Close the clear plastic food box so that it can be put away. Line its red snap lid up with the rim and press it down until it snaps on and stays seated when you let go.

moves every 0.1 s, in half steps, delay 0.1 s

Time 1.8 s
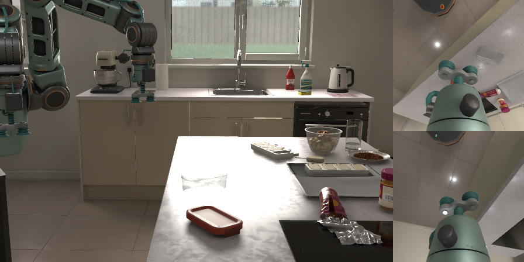C512 R397556508501600500583500555040e328489519 L461549589500600501583500555041e390468593

hold
L509506491500506500500
L523514477500516500500
L542528459500528500500
L558544445500538500500
L567554438500546500500
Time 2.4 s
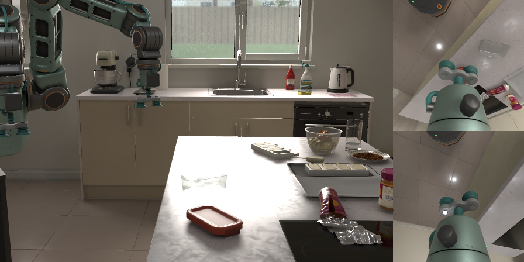C512 R397556508501600499583500555040e328489519 L467553583500600501590500543041e395470591

L567558436500548500500
L565562436498548498500
L561564438498548498500
L560566442498548500500
L560568442498548500500
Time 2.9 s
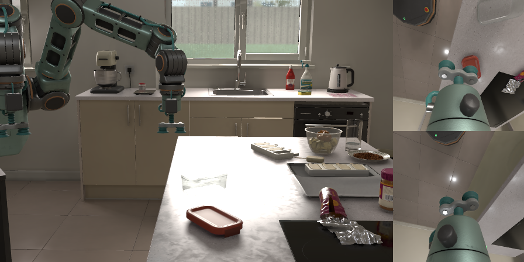C512 R397556508501600499583500555040e328489519 L484569567499600501600501501041e415482582

L560572442498548498500
L558572443498548498500
L556574445498548498500
L556576447498548498500
L553580449498548500500
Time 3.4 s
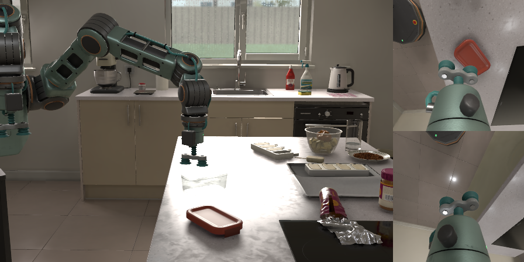C512 R397556508501600500583500555040e328489519 L500588552500600501591501459041e434502577

L551582450498548500500
L546578460498548498500
L535570468498548498500
L521554479498542498500
L510538489498532498500
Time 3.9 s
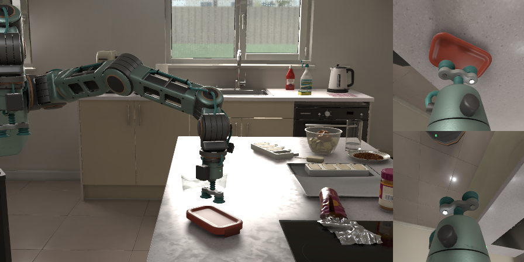C512 R397556508501600500583500555040e328489519 L511608542499600501566501425041e450529580

L503520494498520500500
L500508498500508500500
hold
hold
L500498500500500500460
L500500500
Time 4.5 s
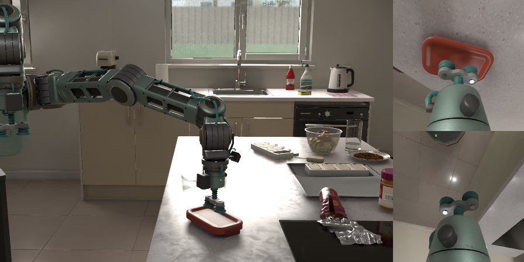C512 R397556508501600500583500555040e328489519 L512612541500600500556500417041e452536581

L500506500
L498510500
L498510500
L498510500
L498510502
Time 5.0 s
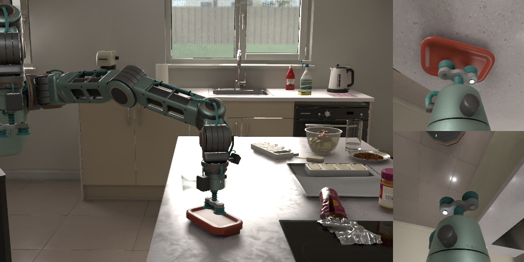C512 R397556508501600500583500555040e328489519 L512614541500600500556500417000e452537581

L498508500498498500500
L500508500
L500510500
L498510500
L498508500
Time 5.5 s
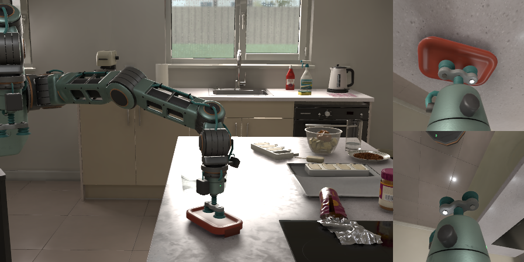C512 R397556508501600500583500555040e328489519 L512617541500600500557500418000e452538581

L500508500
L500510500
L500510500
L500510500
L500512500
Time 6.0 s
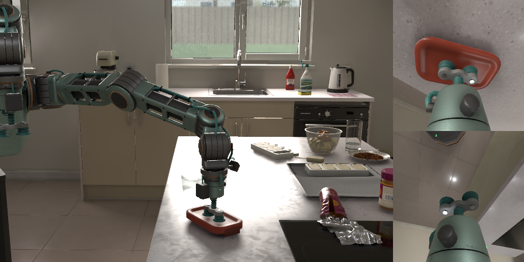C512 R397556508501600500583500555040e328489519 L512619541500600500556500417000e452540581

L500500500
hold
hold
hold
hold
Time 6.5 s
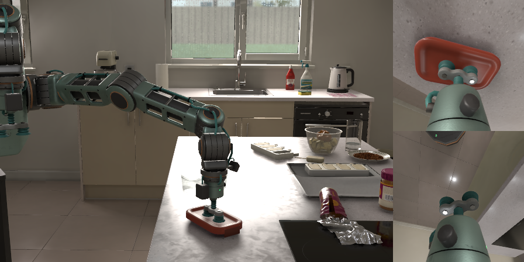C512 R397556508501600500583500555040e328490519 L512619541500600500557500417000e452540581

hold
L501484506
L500468516500498500500
L499448536502482500500
L496436558504466503500
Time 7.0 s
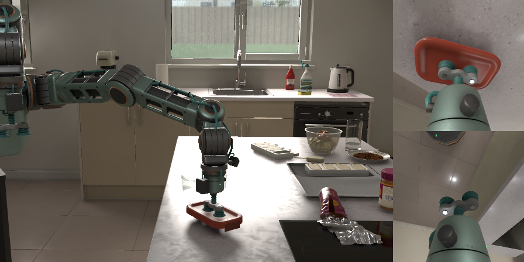C512 R397556508501600500583500555040e328489519 L512615543500600500558500419000e451536580

L496436576503454504500
L496446586505446505500
L498458593505444505500
L499466595507444505500
L499472597507444505500
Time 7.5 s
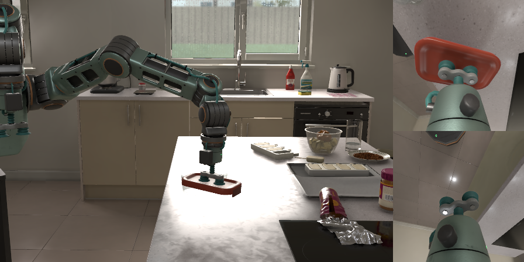C512 R397556508501600500583500555040e328490519 L511601564497600502588504452000e447517582

L497478596507444505500
L497484598508444503500
L497488600508446503500
L497492600510446503500
L499498597510444501500
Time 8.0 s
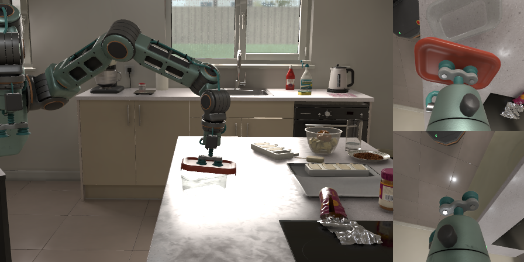C512 R397556508501600500583500555040e328490519 L510596590492600505600508501000e447506591

L499506585510444501500
L499512568510448501500
L500512546508456501500
L500510530506464501500
L500506514504480501500
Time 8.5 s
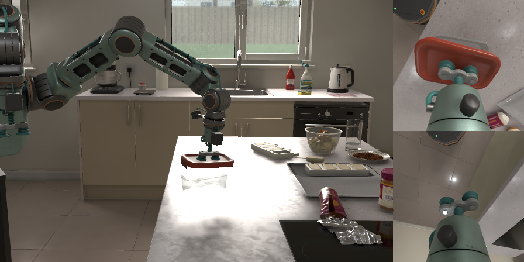C512 R397556508501600500583500555040e328490519 L509597608488599508589507546000e450503599

L499502504
hold
hold
L500512500
L500524502500500498500
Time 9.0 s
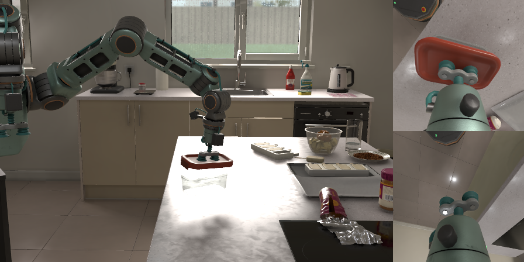C512 R397556508501600500583500555040e328489519 L509598609487599509586507551000e451503600

L500526502
L498520502
L496514499
L494510499
L494508499502500498500
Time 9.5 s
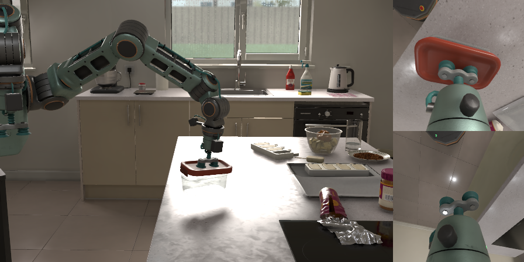C512 R397556508501600500583500555040e328489519 L508603609488599509586506551000e452505599

L496508499503500494500
L498508500505500493500
L498508500505500493500
L498508502
L499506504501500496500
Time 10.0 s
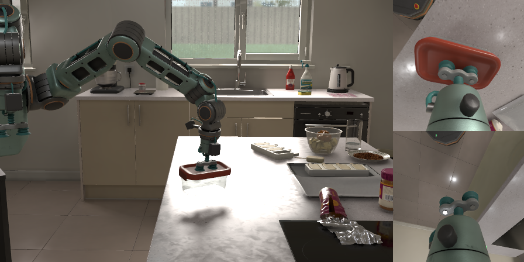C512 R397556508501600500583500555040e328489519 L508605609492599512586501551000e450506595

L499504506
L497504510
L495504507494500497500
L495506505489500494500
L497508504485500492500
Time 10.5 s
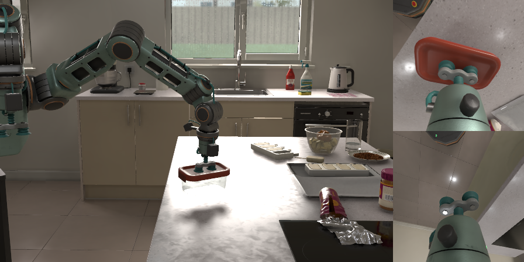C512 R397556508501600500583500555040e328489519 L507607611495599510586499551000e450506594

L499510504483500490500
L500508502
L500504500496500497500
hold
hold
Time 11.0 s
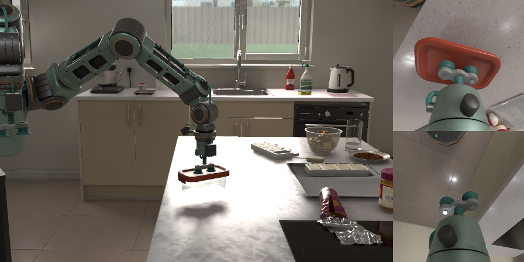C512 R397556508501600500583500555040e328489519 L506609611501600501586499551000e450504597

hold
L502506502
L502512502
L500516500
L500522500
L502526500
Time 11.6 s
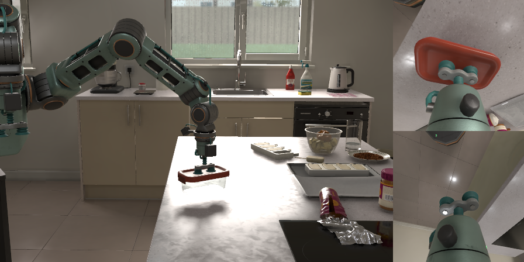C512 R397556508501600500583499555040e328489519 L506609611501600501586499551000e451505597

L502530500
L502534500
L502534500
L502536500
L502538500
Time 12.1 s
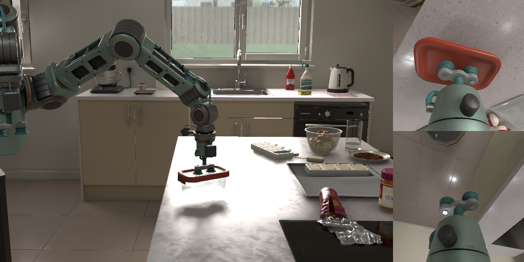C512 R396556508501600500583499555040e328489519 L506610611501600501586499551000e451506597

hold
L502538500
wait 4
L504512501
L502512500
L502506500
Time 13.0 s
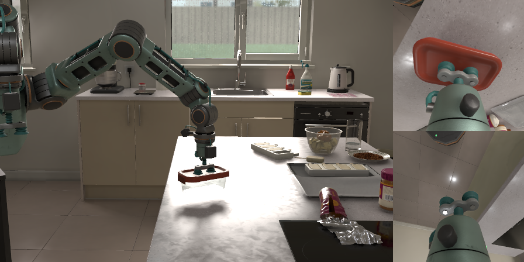C512 R396556508501600500583499555040e328490519 L506610611500600501586499551000e451506597

L502498500
L502488500
L500482500
hold
hold
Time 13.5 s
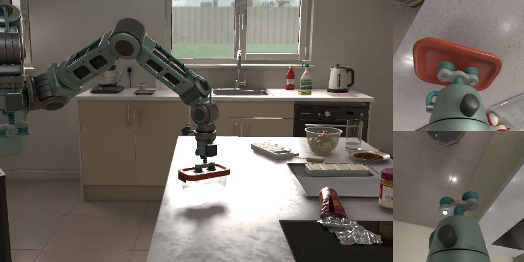C512 R397556508501600500583500555040e328489519 L507608611501600501586499551000e450504597

hold
L502500500
hold
hold
L500506502
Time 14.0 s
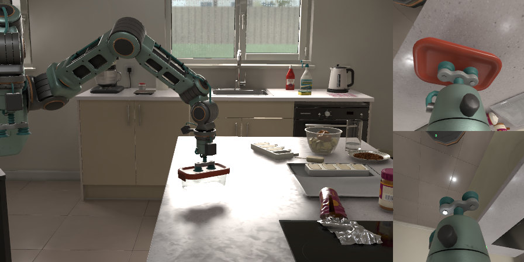C512 R397556508501600500583500555040e328489519 L507608611500600501586499551000e450504597

L500512500
L500514500
L502510500
hold
hold
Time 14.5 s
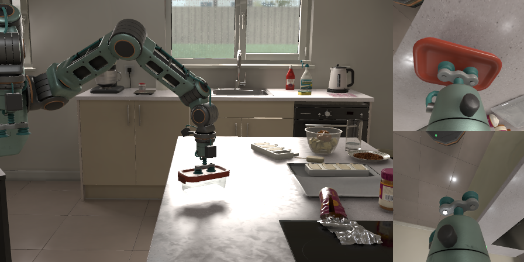C512 R397556508501600500583500555040e328489519 L507610611501600501586499551000e451505597

hold
L500500500500500500530
hold
hold
hold
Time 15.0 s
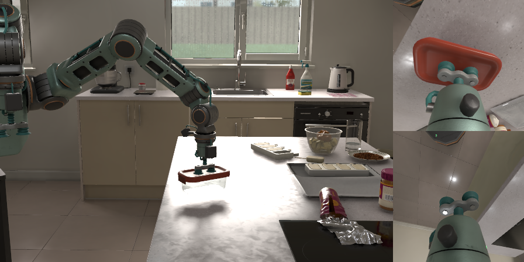C512 R397556508501600500583500555040e328489519 L507610611500600501586499551000e451505597

hold
hold
L500498500
L500490500
L498474502
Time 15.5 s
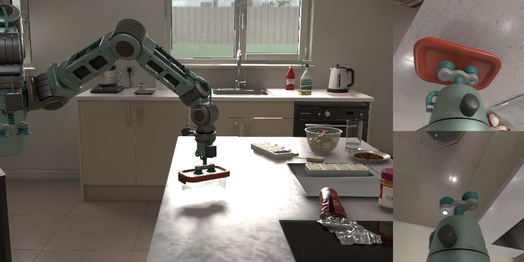C512 R397556508501600500583500555040e328489519 L507610611500600501586499551041e450505597

L496450501
L488428502
L477412505
L465410505
L455418506
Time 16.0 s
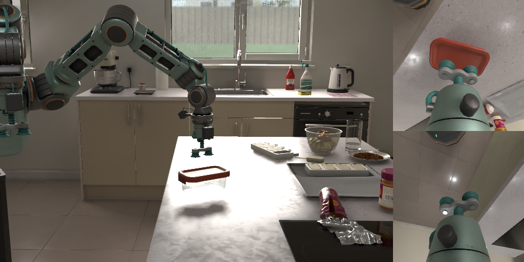C512 R397556508501600500583500555040e328489519 L503593612501600501586499551041e444495598

L455438508
L463456507
L477476505
L490490503
hold
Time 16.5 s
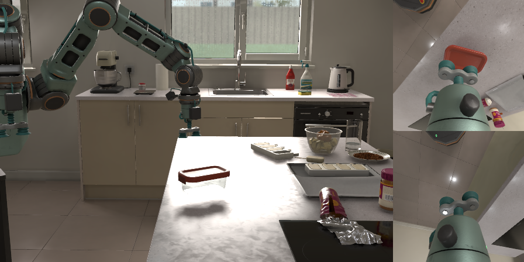C512 R397556508501600500583500555040e328489519 L494580614501600501586499551041e432484597

hold
hold
hold
hold
hold
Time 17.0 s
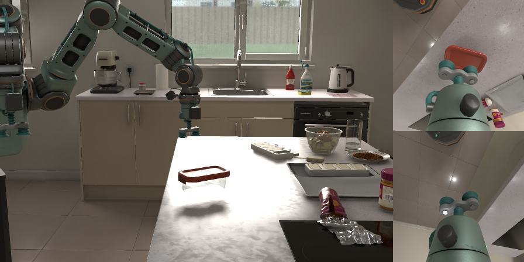C512 R397556508501600500583500555040e328489519 L494580614500600501586499551041e432483597

hold
hold
hold
hold
hold
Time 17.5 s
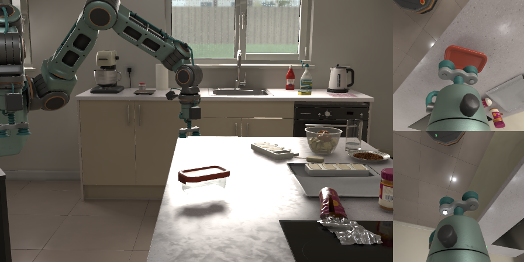C512 R397556508501600500583500555040e328489519 L494580613500600501586499551041e432483597

done
